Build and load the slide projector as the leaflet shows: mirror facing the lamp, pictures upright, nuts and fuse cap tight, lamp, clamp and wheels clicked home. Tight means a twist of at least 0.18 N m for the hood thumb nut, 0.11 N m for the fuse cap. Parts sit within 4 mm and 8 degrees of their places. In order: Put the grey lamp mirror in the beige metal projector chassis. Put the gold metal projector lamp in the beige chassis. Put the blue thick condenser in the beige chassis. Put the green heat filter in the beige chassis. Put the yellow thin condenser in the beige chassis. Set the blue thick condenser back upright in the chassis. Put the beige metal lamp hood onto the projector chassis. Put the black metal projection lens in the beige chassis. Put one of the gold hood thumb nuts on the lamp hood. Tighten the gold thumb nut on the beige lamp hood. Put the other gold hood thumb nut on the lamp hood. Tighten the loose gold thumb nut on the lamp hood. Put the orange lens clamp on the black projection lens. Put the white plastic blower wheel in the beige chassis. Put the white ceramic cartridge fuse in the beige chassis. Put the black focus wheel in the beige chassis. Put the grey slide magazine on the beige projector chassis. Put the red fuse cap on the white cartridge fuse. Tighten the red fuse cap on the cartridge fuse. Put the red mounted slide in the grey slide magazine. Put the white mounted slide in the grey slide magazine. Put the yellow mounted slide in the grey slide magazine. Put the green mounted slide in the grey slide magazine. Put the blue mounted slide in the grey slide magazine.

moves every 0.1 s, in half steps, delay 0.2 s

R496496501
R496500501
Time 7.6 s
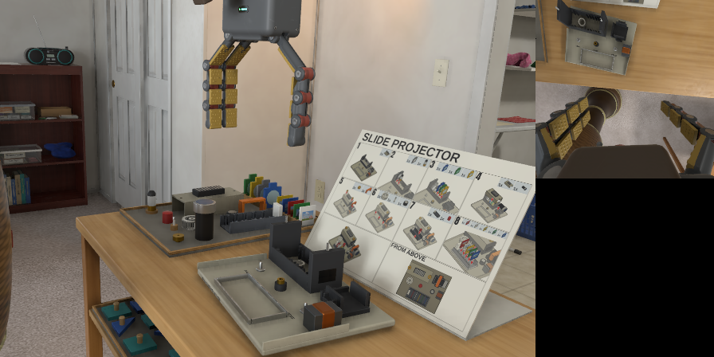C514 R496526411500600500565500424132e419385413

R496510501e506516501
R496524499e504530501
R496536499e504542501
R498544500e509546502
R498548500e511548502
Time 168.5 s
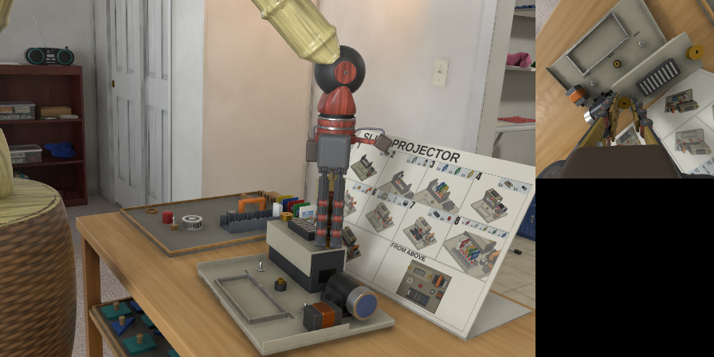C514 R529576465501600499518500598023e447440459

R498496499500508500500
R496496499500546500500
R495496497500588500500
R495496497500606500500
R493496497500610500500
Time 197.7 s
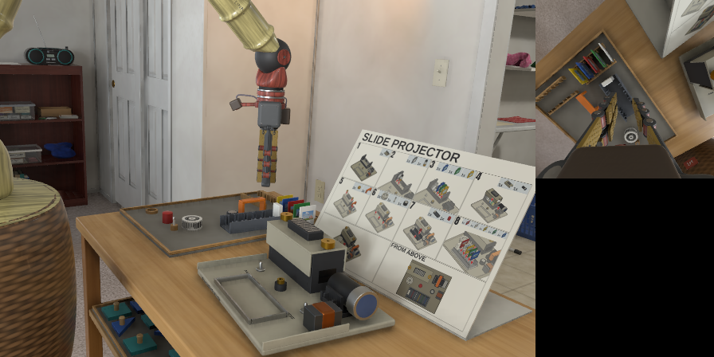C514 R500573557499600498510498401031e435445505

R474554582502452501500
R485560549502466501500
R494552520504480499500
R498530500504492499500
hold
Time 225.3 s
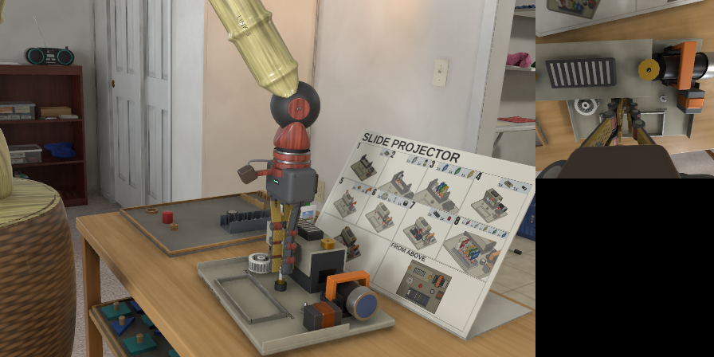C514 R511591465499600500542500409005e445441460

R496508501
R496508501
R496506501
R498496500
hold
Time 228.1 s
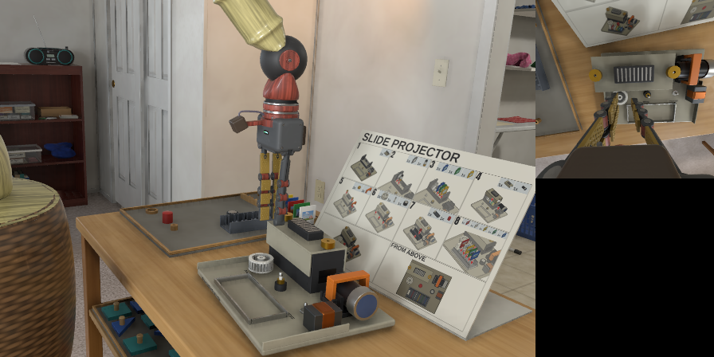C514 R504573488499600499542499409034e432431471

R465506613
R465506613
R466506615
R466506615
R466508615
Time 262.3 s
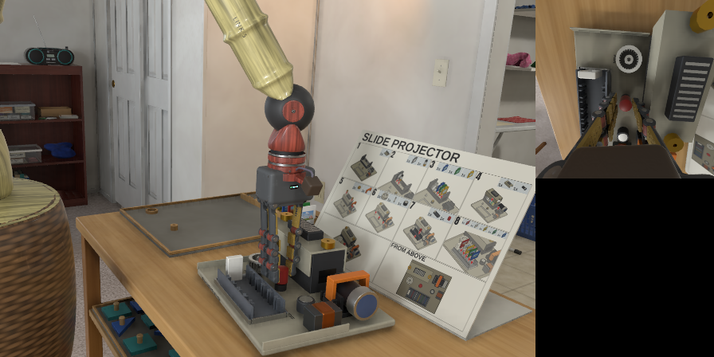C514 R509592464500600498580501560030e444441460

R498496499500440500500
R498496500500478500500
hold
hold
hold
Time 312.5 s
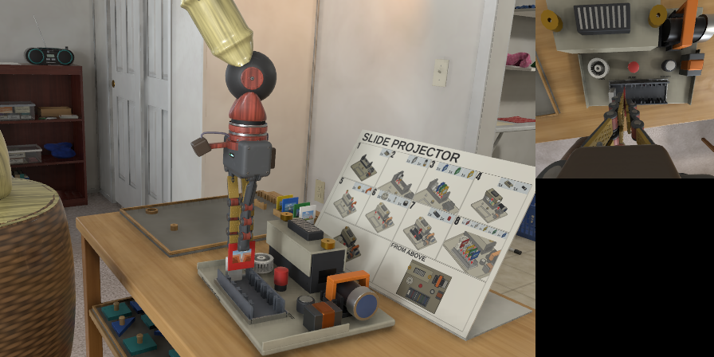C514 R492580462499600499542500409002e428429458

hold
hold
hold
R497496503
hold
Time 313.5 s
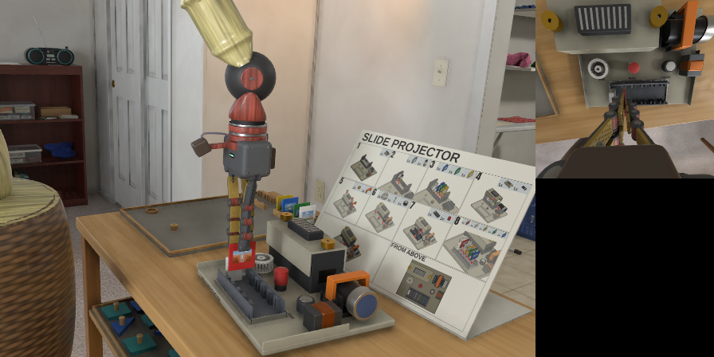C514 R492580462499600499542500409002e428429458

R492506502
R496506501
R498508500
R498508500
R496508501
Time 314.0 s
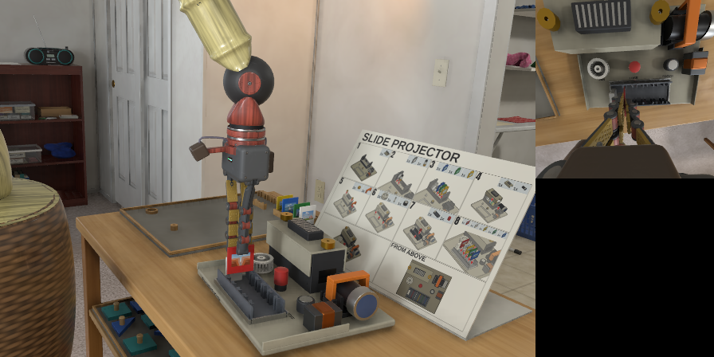C514 R491582463499600500541501409002e429430458

R496508501
R496508499
R498508499
R498508500
R498508500
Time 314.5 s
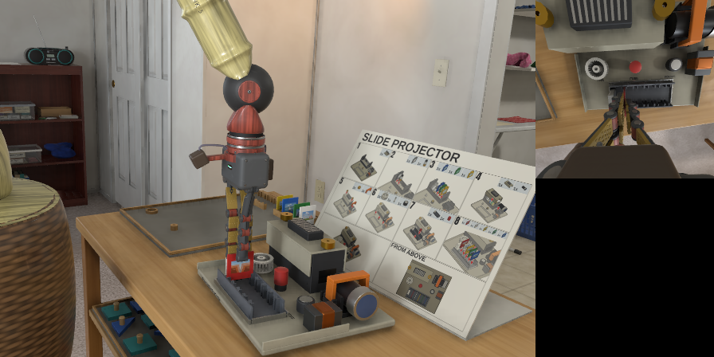C514 R491586463499600500541501409002e431432458

R498508500
R498508500
R498508500
R498508500
R498496500
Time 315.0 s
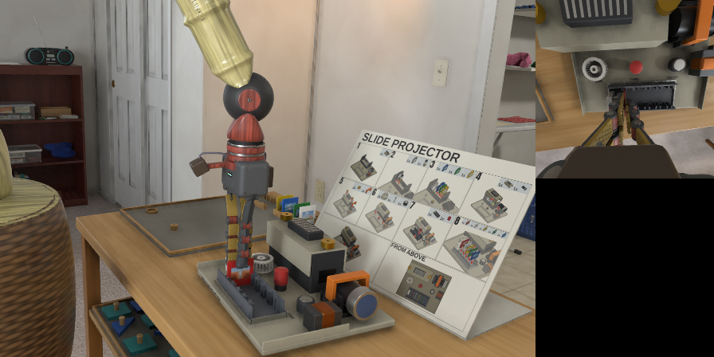C514 R491589463499600500541501409002e433433458

hold
hold
hold
hold
hold
R496496499500500500510
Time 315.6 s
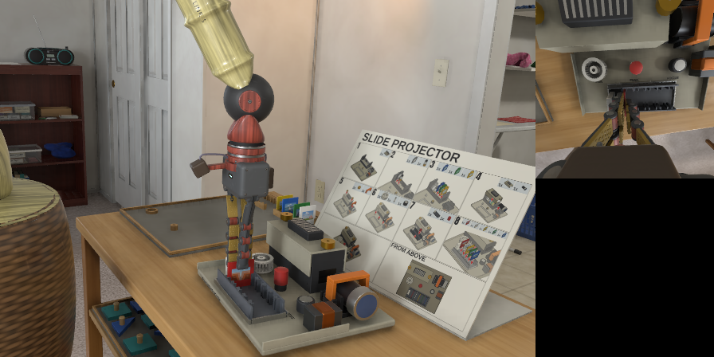C514 R491589463499600500541501409002e433433458

R496498499500500500506
hold
hold
hold
R498496500
hold
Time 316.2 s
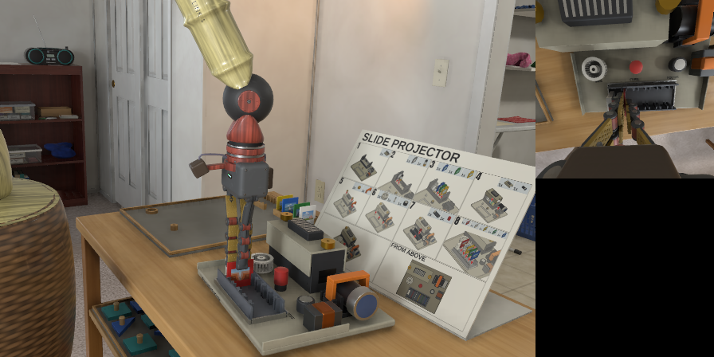C514 R491589463499600500541501409005e433433458

R498480500
R498458500
R499436504
R501426512
R512432542500498500500
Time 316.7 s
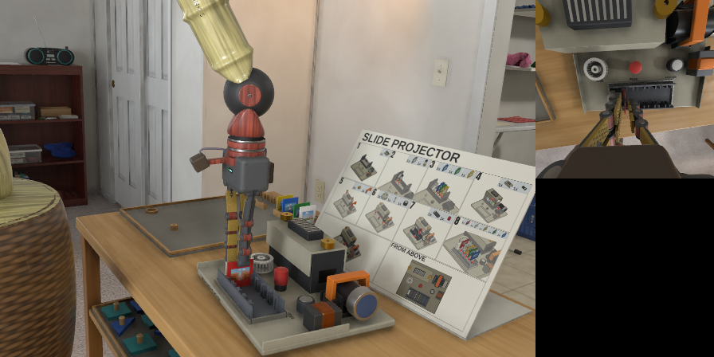C514 R492583463499600500541501409012e428429458

R529448579
R539470604500496502500
R543488613500496502500
R541496613500496500500
R539498614502494500500
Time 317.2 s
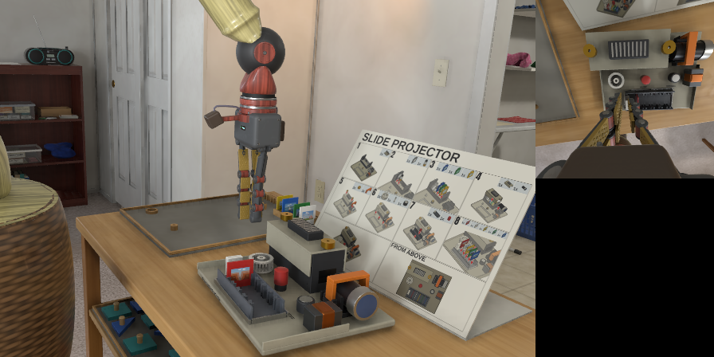C514 R498570481499600500543500410012e428428467

R539500612502494500500
R541500613502496500500
R541500613502496500500
R541500613503494497500
R541502613503494497500
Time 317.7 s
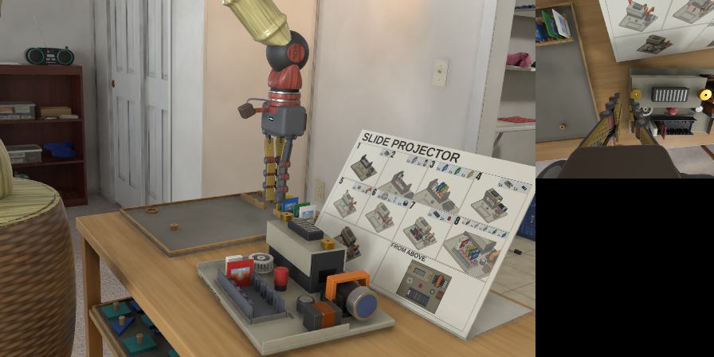C514 R509570509498600499546500411012e435434479

R541502613502494500500
R541508612502496500500
R541516612501496498500
R538530600501496498500
R533548587504496499500
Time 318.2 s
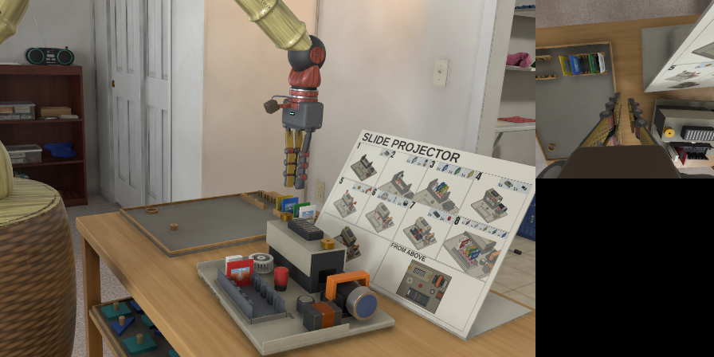C514 R522572543498600499551500414012e447450499

R522558558
R511556530
R502538508501498498500
R500514498
hold
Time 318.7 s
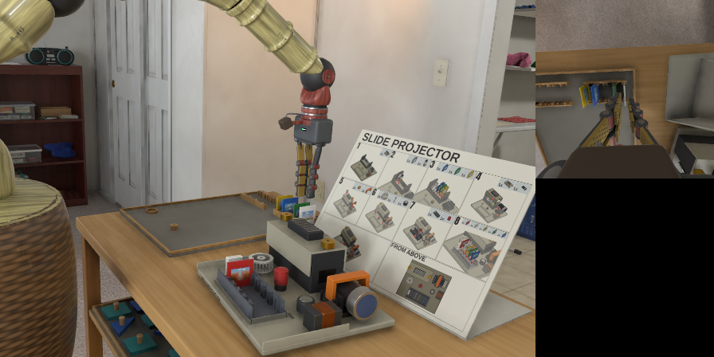C514 R529585560498600499553500415012e453465508

hold
hold
hold
hold
R500498498
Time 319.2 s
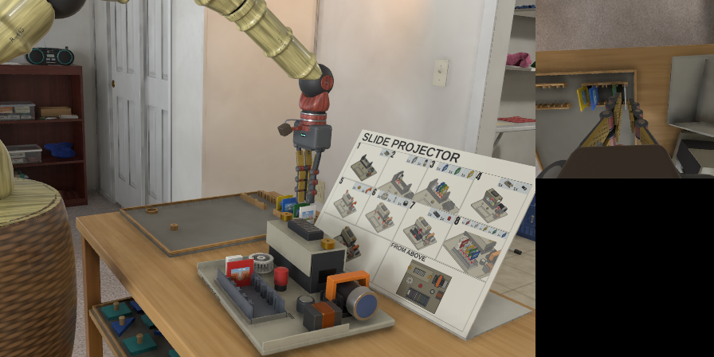C514 R529586560499600499554500416012e453465508

hold
hold
R498498499
R499508496
R501518496502502500500
R501524498
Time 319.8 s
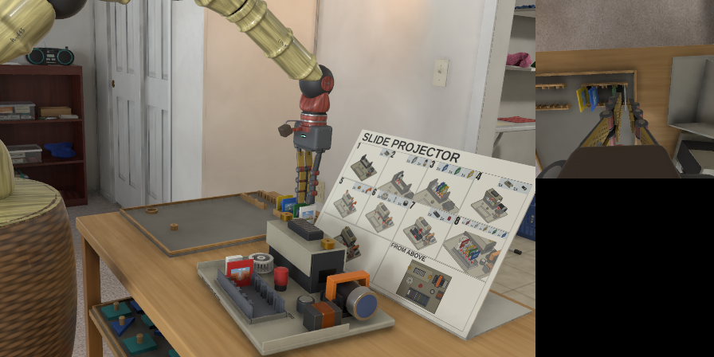C514 R529587560499600499554500416012e454466508

R500520498500500500488
R498510499
hold
hold
hold
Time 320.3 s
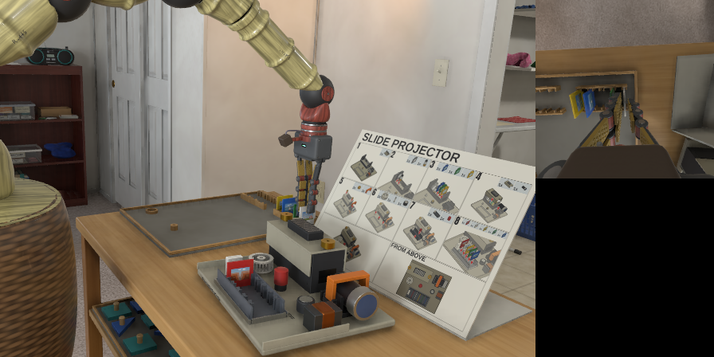C514 R529592560499600500553500415012e455469509

hold
R500498498
hold
hold
hold
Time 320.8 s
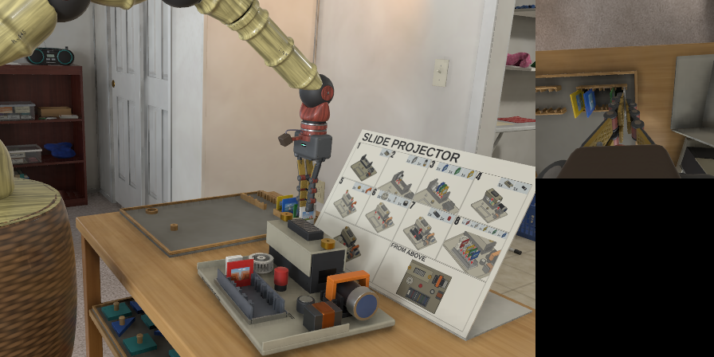C514 R529592560499600500553500415002e455469509

R499492496
R497470497
R494442493
R483416473
R467408448500502500500
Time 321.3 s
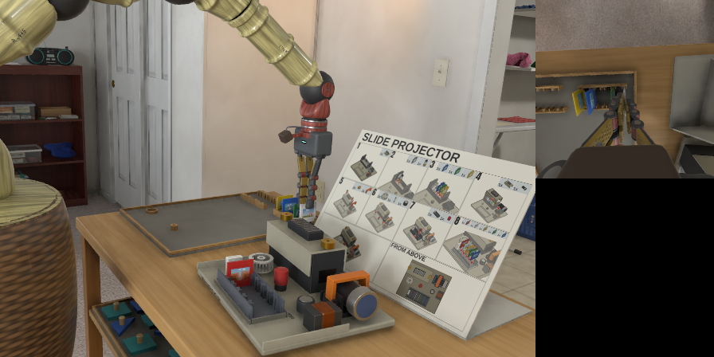C514 R529588560499600500553500415002e454467508

R450424421500504500500
R440450403499504502500
R438472394499504502500
R438482394499504502500
R439486389499504502500
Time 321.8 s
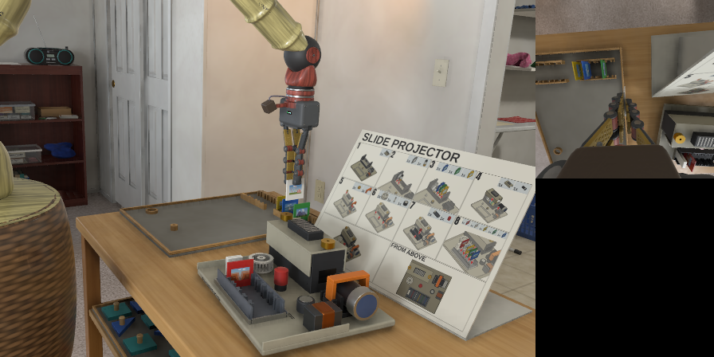C514 R517570542500600501551500414002e443446497

R444486386499506502500
R450486384499506502500
R455488381
R463488379499504502500
R471488377498506500500
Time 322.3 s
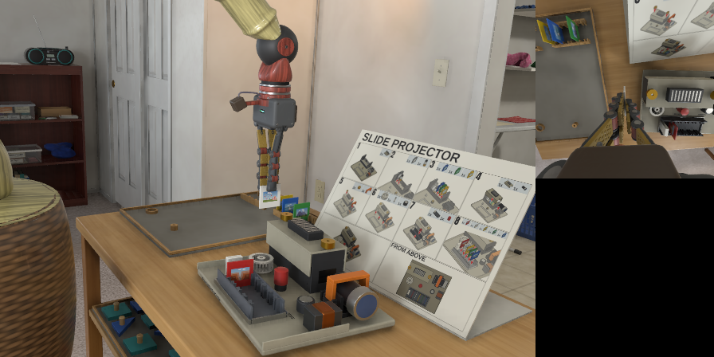C514 R502567508500600501547501412002e428429476

R479486376496506501500
R481490375496504501500
R484500374498504500500
R485512376498504500500
R489536394
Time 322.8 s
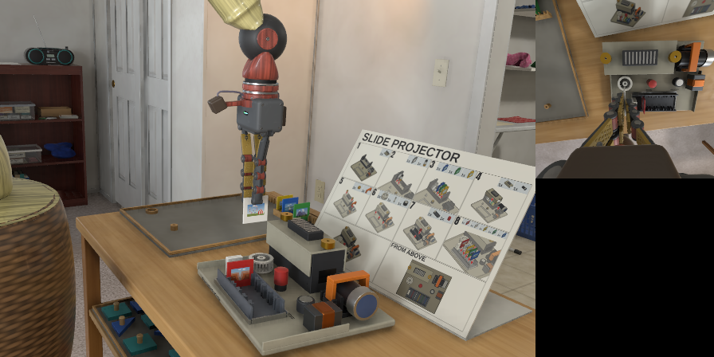C514 R496565475499600501543502410002e421424462

R491558418496502501500
R493566454
R498556484
R498532499
hold
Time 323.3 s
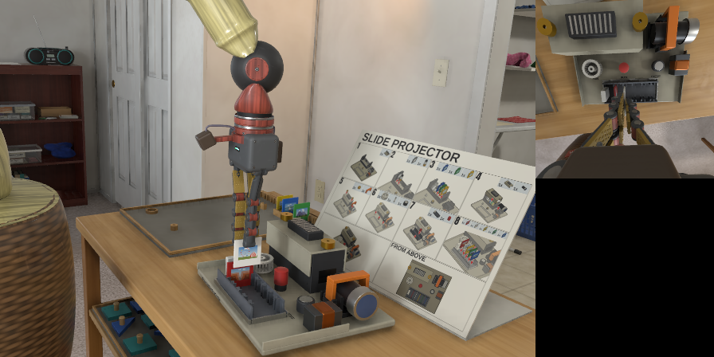C514 R494579457498600500542501409002e428429455

R496496499
hold
hold
hold
hold
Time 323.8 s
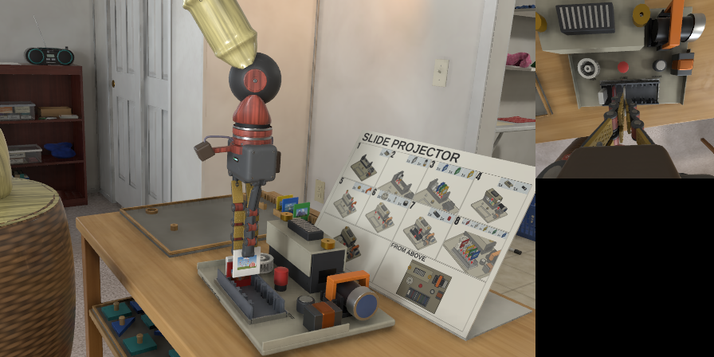C514 R494580457499600500542500409002e429430455

R497496503
hold
hold
hold
R498500500
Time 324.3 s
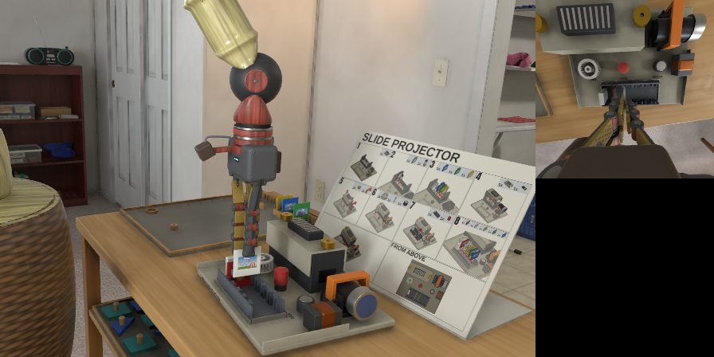C514 R494580457499600500542500409002e429430455

R496502501500502498500
R496504501
R496506501
R496508501
R496508501
R498508499
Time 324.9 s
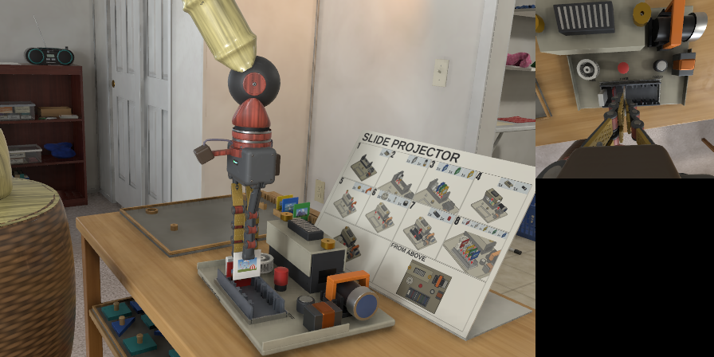C514 R494582457499600500541500409002e430431456

R498508499
R496508501
R496508501
R496508501
R498508500
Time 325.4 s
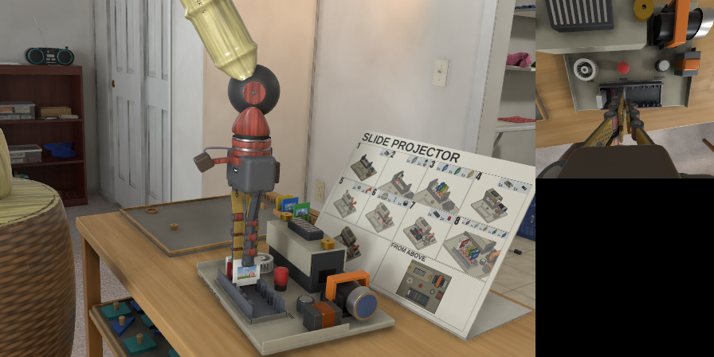C514 R494586457499600500541500409002e432432456

R498508500
R498506499
R498506499
R498508500
R498496500
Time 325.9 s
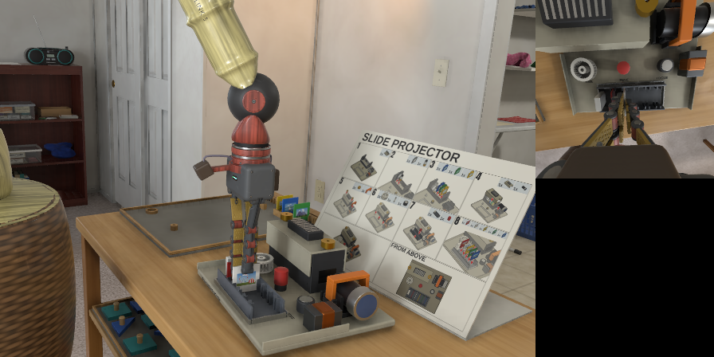C514 R494589457499600500541500409002e434434456

hold
hold
hold
hold
hold
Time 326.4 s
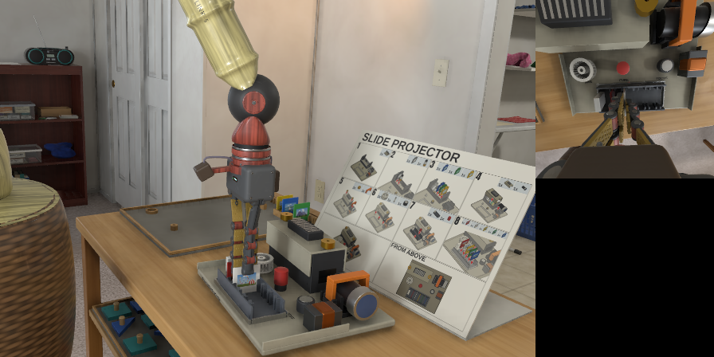C514 R494589457499600500541500409002e434434456

R496496501500500500510
R496498501498500500506
hold
R498496500
R498494500
R498476500
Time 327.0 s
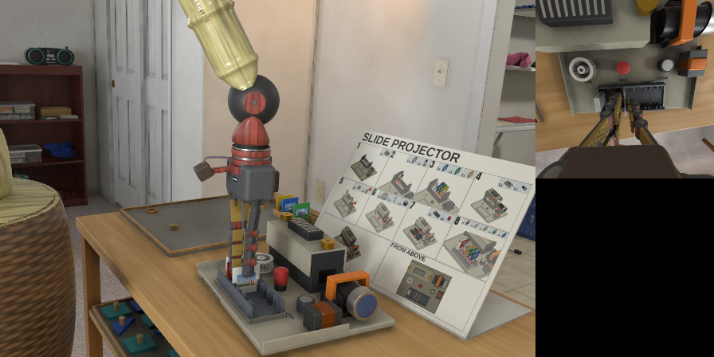C514 R494589457499600499541499409014e434434456

R496452501
R499434515
R502432533
R510450568500498500500
R516476601500496502500
